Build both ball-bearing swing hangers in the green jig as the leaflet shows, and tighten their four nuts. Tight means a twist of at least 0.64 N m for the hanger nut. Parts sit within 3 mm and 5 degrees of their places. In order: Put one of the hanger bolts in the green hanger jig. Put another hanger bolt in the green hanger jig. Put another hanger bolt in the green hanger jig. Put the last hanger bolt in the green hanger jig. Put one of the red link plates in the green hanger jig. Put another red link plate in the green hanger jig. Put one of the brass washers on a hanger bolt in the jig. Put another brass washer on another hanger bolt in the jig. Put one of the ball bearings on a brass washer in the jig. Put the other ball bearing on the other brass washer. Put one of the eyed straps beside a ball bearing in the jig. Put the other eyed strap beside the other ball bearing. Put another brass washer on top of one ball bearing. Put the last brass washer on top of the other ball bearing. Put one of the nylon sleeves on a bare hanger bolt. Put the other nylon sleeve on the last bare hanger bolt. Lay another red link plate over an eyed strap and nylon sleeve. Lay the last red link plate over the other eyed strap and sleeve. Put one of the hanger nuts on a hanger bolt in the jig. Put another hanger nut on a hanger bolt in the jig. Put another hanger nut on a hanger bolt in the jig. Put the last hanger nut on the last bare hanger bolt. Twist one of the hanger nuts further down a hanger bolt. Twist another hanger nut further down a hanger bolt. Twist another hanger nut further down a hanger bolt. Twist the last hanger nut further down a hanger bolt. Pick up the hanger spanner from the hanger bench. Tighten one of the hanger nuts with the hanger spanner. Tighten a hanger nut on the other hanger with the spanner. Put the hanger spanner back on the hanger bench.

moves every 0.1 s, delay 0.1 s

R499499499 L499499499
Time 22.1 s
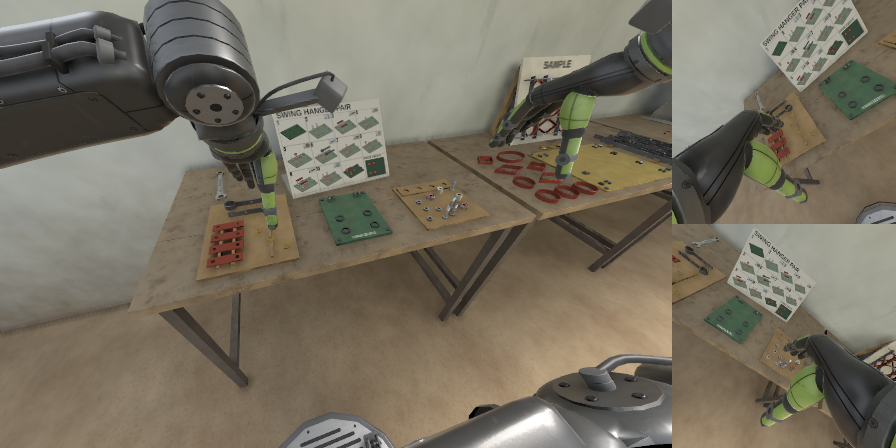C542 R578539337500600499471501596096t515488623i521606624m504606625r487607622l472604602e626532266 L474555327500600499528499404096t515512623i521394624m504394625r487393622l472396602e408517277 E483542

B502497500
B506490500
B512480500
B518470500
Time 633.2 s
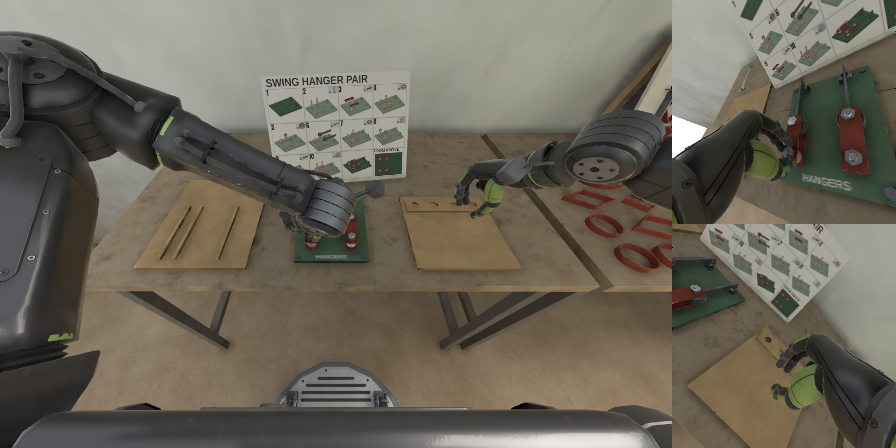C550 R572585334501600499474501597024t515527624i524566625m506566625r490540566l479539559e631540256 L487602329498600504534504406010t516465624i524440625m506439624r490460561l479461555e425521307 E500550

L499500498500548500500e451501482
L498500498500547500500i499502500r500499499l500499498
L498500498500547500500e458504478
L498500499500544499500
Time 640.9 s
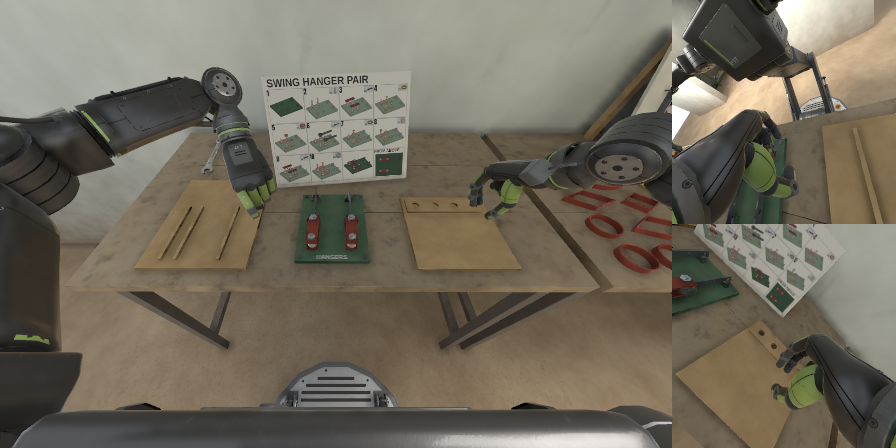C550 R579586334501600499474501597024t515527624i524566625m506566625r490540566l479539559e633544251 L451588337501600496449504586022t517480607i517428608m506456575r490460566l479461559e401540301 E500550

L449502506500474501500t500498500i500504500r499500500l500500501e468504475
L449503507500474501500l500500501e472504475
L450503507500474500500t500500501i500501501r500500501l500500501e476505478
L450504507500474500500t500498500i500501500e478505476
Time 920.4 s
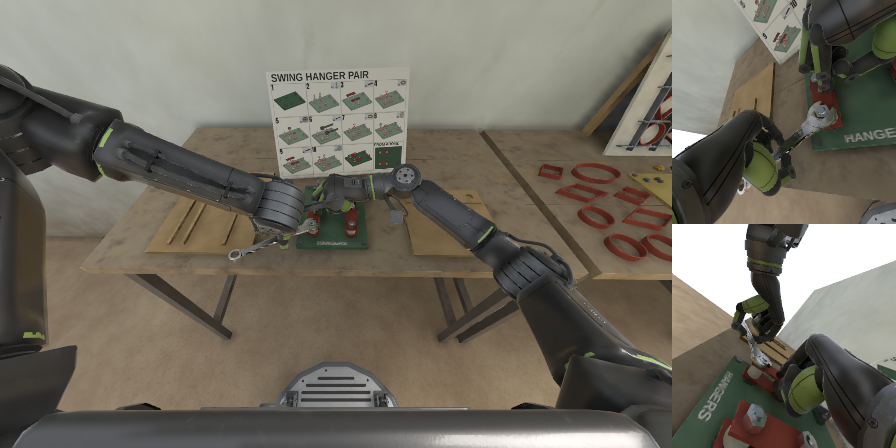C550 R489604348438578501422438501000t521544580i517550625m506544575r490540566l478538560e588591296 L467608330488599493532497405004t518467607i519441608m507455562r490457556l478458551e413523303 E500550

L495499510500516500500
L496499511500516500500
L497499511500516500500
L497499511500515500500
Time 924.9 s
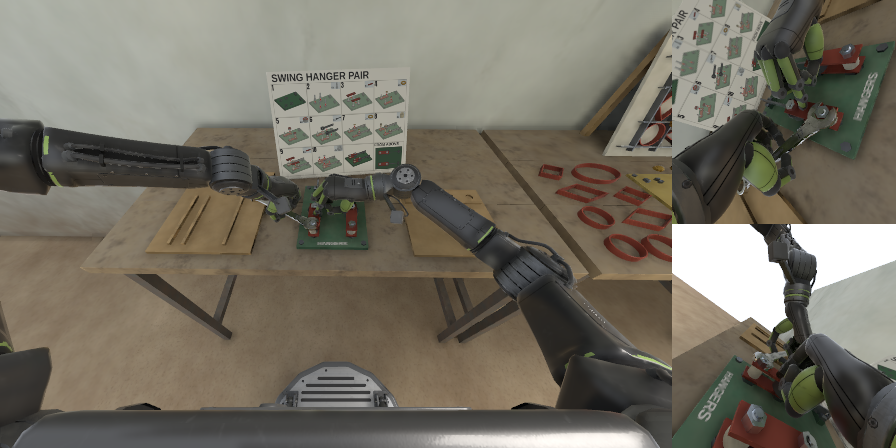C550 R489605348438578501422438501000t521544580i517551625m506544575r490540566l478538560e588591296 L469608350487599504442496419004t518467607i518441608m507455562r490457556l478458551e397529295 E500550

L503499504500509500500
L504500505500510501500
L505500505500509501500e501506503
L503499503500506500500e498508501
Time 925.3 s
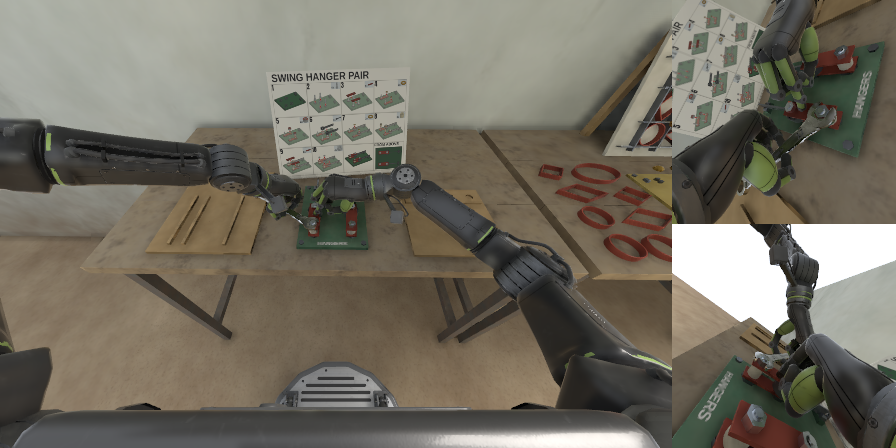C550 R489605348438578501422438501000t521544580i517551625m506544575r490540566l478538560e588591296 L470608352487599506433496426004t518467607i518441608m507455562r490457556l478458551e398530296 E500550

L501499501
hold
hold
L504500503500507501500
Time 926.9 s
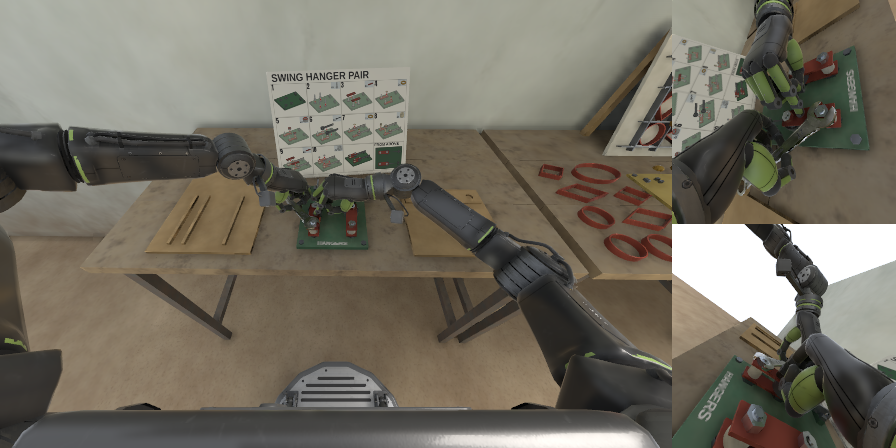C550 R489604348438578501422438501000t521544580i517550625m506544575r490540566l478538560e588591296 L474608356490599510415497448004t518467607i518442608m507455562r490457556l478458551e399534298 E500550

hold
L499498498500498501500e501493499
L497498497500495501500
L496498498500495501500
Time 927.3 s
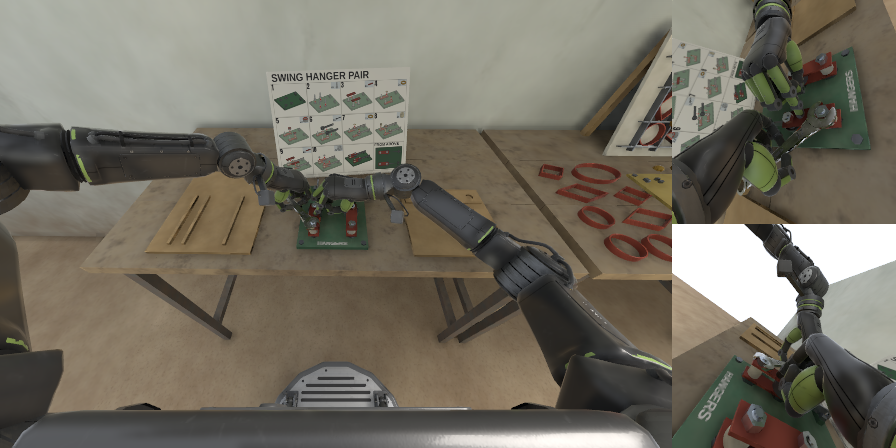C550 R489605348438578501422438501000t521544580i517551625m506544575r490540566l478538560e588591296 L474608356490599509415496447004t518467607i518441608m507455562r490457556l478458551e399533298 E500550

L494499500
L494498503500500500500
L495497505500502500500
L495497504500501500500
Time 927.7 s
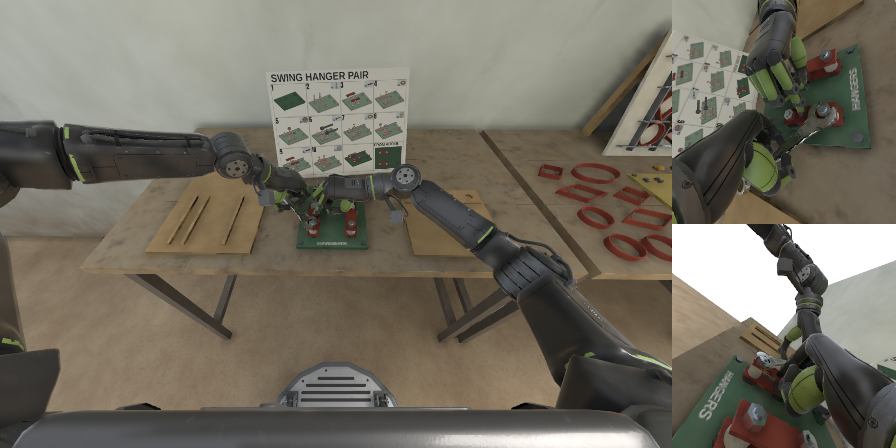C550 R489605348438578501422438501000t521544580i517551626m506544575r490540566l478538560e588591296 L472608357490599509417496445004t519467607i519441608m507455562r490457556l478458551e398533298 E500550

L493496503500499500500
L491493503500497500500
Ri500501500 L491491501500496500500
L494494500
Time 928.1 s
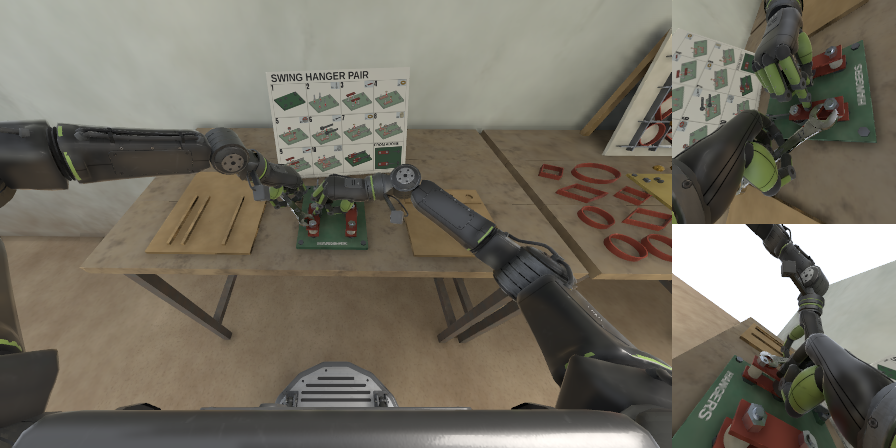C550 R489605348438578501422438501000t521544580i517551625m506544575r490540566l478538560e588591296 L469606358489599509418496443004t518467607i519441608m507455562r490457556l478458551e397532296 E500550

Ri500501500 Lt501477486i505524483
hold
hold
hold
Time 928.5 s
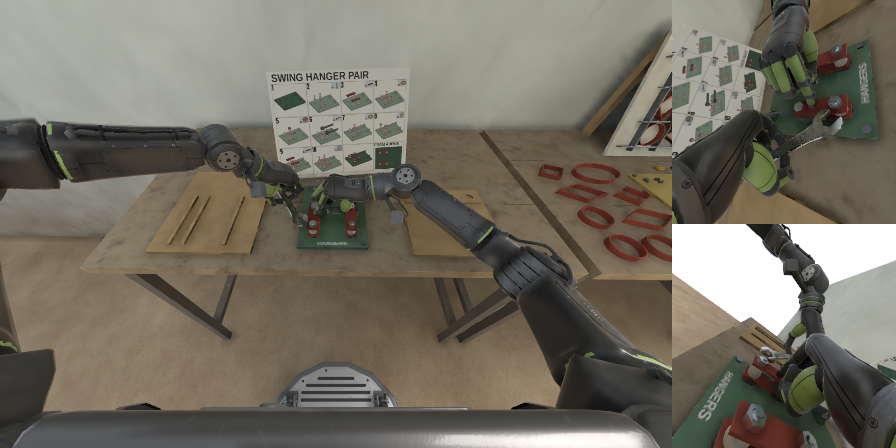C550 R489605348438578501422438501000t521544580i517551625m506544575r490540566l478538560e588591296 L468605358489599509419496442003t514467607i519441608m507455562r490457556l478458551e397532296 E500550

hold
L500498500
Ri500501500
Lt507478486
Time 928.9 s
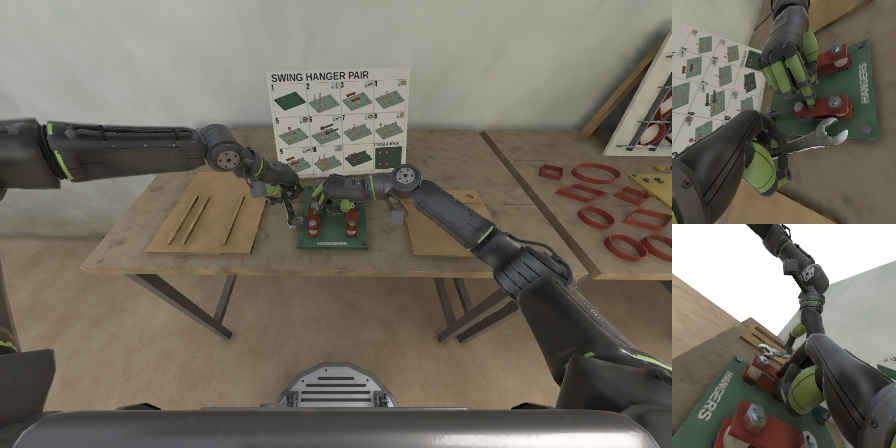C550 R489605348438578501422438501000t521544580i517551625m506544575r490540566l478538560e588591296 L468605359489599509419496442003t513466606i519442608m507455562r490457556l478458551e397532296 E500550

hold
Ri499500499
L500498499
L496494499
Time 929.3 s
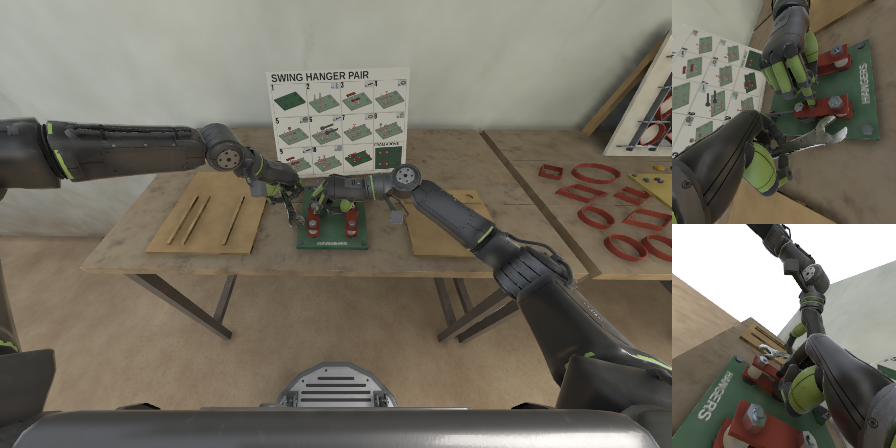C550 R489605348438578501422438501000t521544580i517551625m506544575r490540566l478538560e588591296 L468605359489599509419496442003t514467607i519442608m507455562r490457556l478458551e397532296 E500550

L493488500
L494477499500498500500
L497470498500496500500e498484492
L497477495500489499500t507477486i505523483e498482491
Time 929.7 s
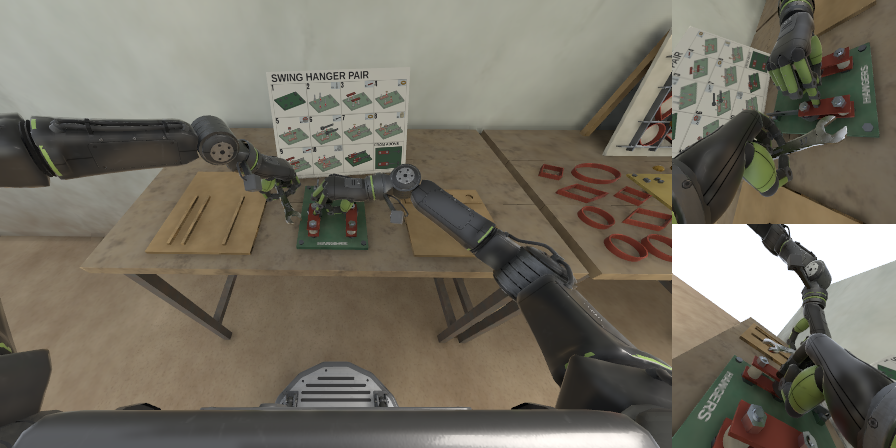C550 R489604348438578501422438501000t521544580i517550625m506544575r490540566l478538560e588591296 L466596358489599509421496439003t514467607i519442608m507455562r490457556l478458551e395528293 E500550

L495490491500480497500e498484491
L493496488500473496500
L492497487500469496500
L492498487499467496500
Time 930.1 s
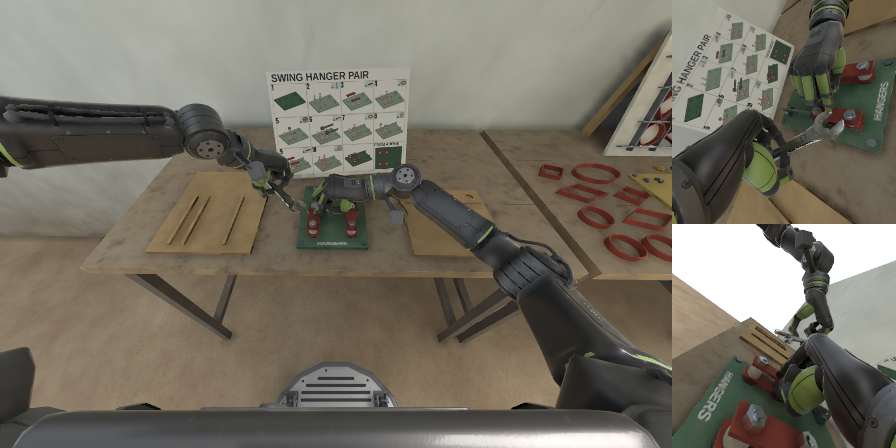C550 R489604348438578501422438501000t521544580i517550625m506544575r490540566l478538560e588591296 L463593354491599505448500414004t517467607i518442608m507455562r490457556l478458551e394523289 E500550

L491499487499466495500
L491500487498467495500
Ri500501500 L492500488498470496500e505494502
L494500490498475497500e507493503
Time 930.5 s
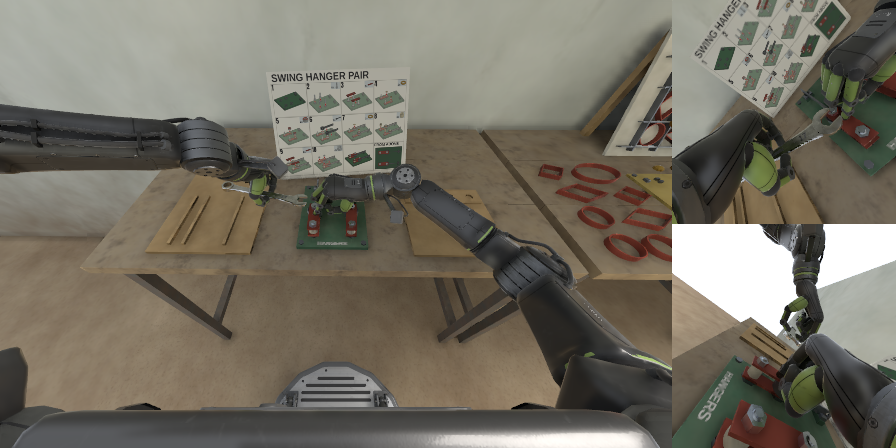C550 R489604348438578501422438501000t521544580i517550625m506544575r490540566l478538560e588591296 L460593349496600500489500401004t517467607i518442608m507455562r490457556l478458551e394521289 E500550

L495501492498480497500e506496503
L497508494498486498500
L497514496499492499500
L498519498
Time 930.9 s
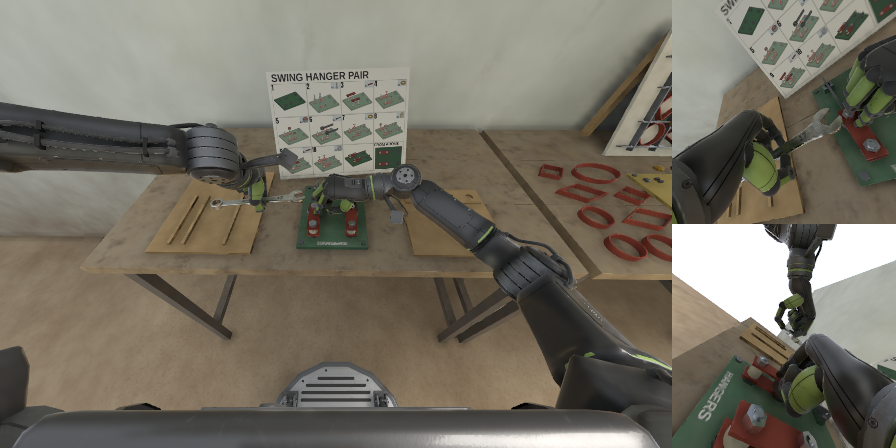C550 R489604348438578501422438501000t521544580i517551625m506544575r490540566l478538560e588591297 L458596345500600498516498401004t517467607i518442608m507455562r490457556l478458551e396521290 E500550

L499521500500499500500
L500522500
Ri499501500 L500521500
L500521500e499520507
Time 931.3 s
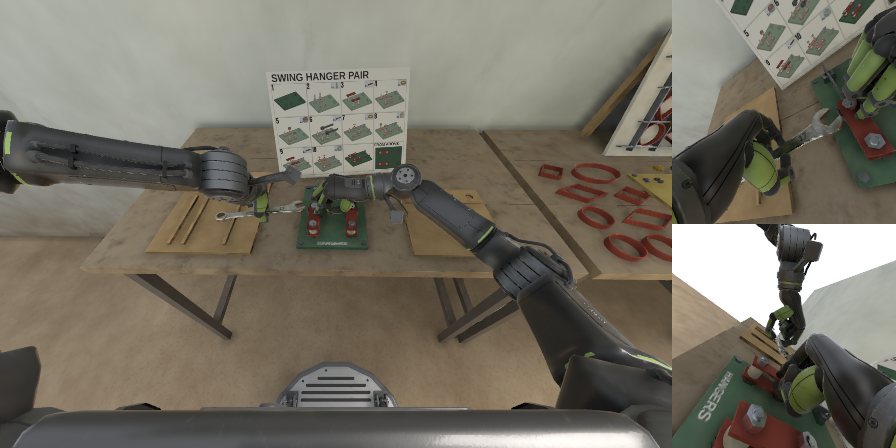C550 R489604348438578501422438501000t521544580i517551625m506544575r490540566l478538560e588591296 L458606345501600498518498402004t517467607i518442608m507455562r490457556l478458551e396527293 E500550

L500519500
L499511500
L500503499
L500499499
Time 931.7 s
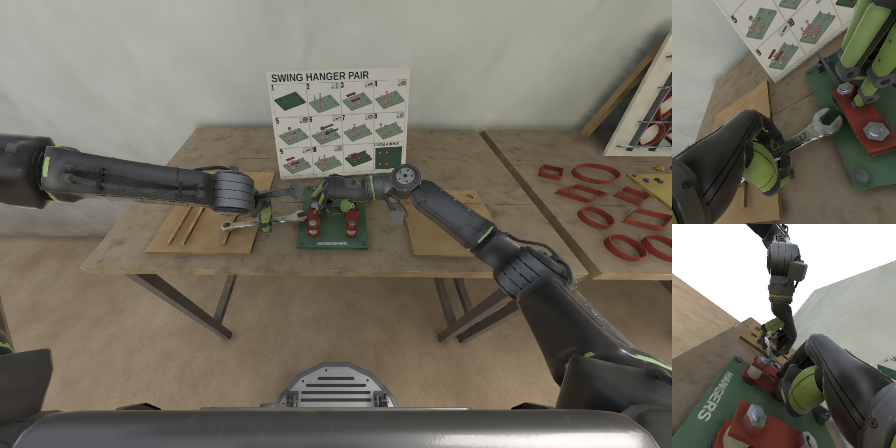C550 R489605348438578501422438501000t521544580i517551625m506544575r490540566l478538560e588591296 L458612345501600498517498402004t517467607i518442608m507455562r490457556l478458551e396532295 E500550

hold
L499499500500501500500
L499501500500505502500
L499502500500510503500
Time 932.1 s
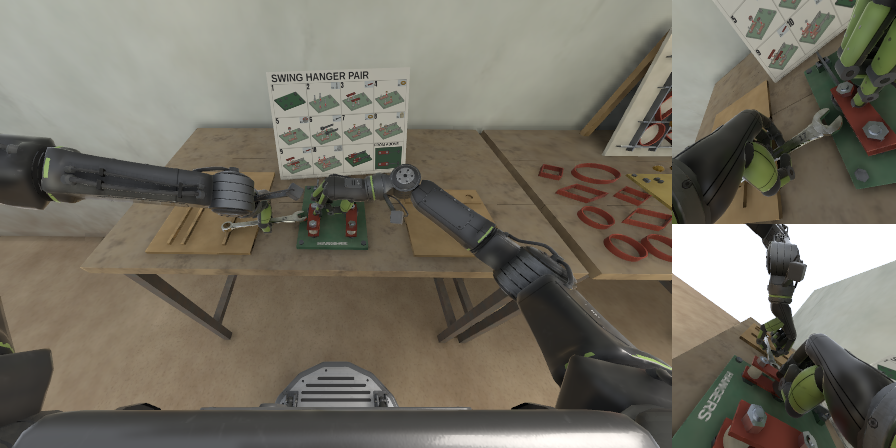C550 R489605348438578501422438501000t521544580i517551625m506544575r490540566l478538560e588591296 L458613345499600498514498401004t517467607i518442608m507455562r490457556l478458551e396532295 E500550

L499503500500512503500
L499503500500511503500e495505497
L499505499500507502500e494511498
L500506499500503501500t503482490i504518489e496512500
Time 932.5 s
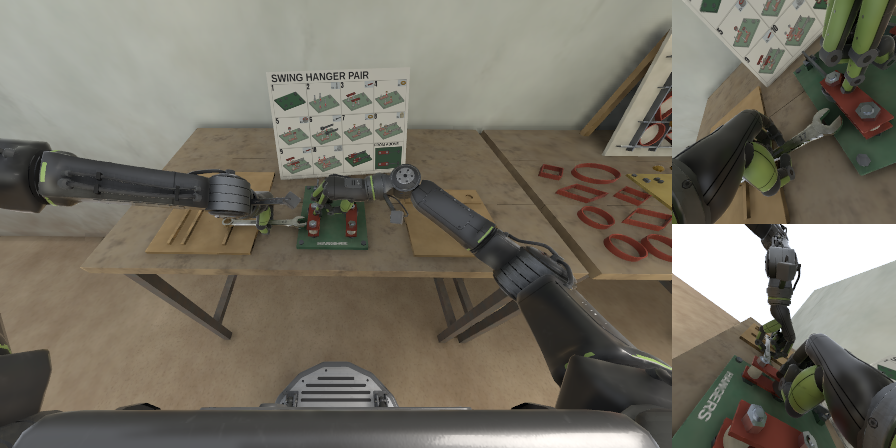C550 R489604348438578501422438501000t521544580i517551625m506544575r490540566l478538560e588591296 L457614345495600498500498400004t517467607i518442608m507455562r490457556l478458551e394534294 E500550

L500504500500501500500t501493497i501507497
Lt500501500i500499500
Lt500503500i500497500
Lt500505499i500496499
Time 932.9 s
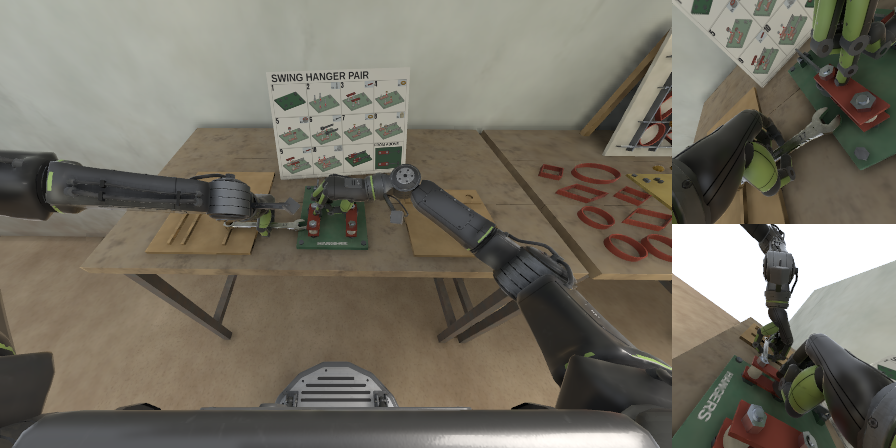C550 R489605348438578501422438501000t521544580i517551625m506544575r490540566l478538560e588591296 L457616345495600498498498400006t517469608i518440609m507455562r490457556l478458551e393536294 E500550

Lt499510500i499490499m500501505r500502504l500502504
Lt500508500m500502507r500501503l500501503
Lt500502500i499495500m500502508r500502507l501502506
Lt500498499m500500507r500501504l500501503
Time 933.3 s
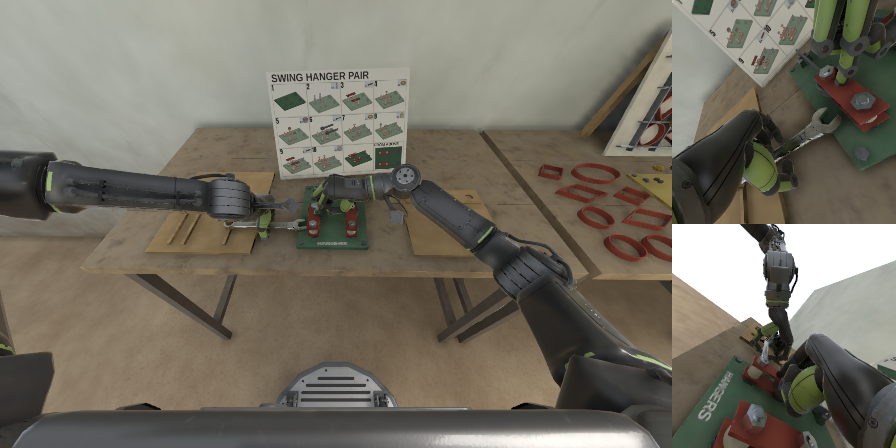C550 R489605348438578501422438501000t521544580i517551625m506544575r490540566l478538560e588591296 L458616345495600498498498400019t517478607i517430608m507457569r490458560l478460554e393536294 E500550

Lr500500504l500500502
Lm500499503r500500502l500500502
Lr500500502
hold
